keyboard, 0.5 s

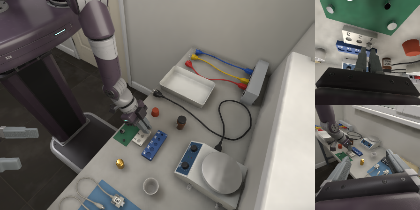R -309 407 164, 97 19 13, 19 -37 -91, 94. L -11 606 334, 50 83 -24, 45 -1 90, 12. Camera 652, 4 80 60, 100 -5 0

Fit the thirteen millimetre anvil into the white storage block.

L> d1 f7 x12
